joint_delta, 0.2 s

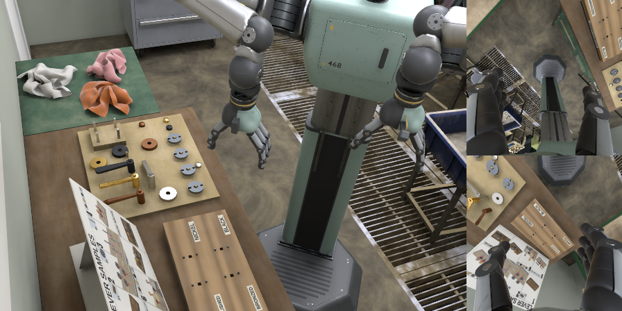R joints 127 47 -113 125 -80 23 74, 436 -224 349, 0 0 -100, 0 100 0, 117, tips 0 -69 146, 23 66 147, 0 66 147, -23 66 147. L joints 129 33 -96 125 -83 35 -88, 395 117 428, 0 0 -100, 0 -100 0, 126, tips 0 76 145, 23 -74 147, 0 -74 147, -23 -74 147. Torso joints 879. Base. Camera 1307 -10 1160, -71 -18 -68, -31 95 6

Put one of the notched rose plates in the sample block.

R547553408529531471444483t500509500i500490500m500490500r500490500 L502499501499499502500500 T499 B500500500
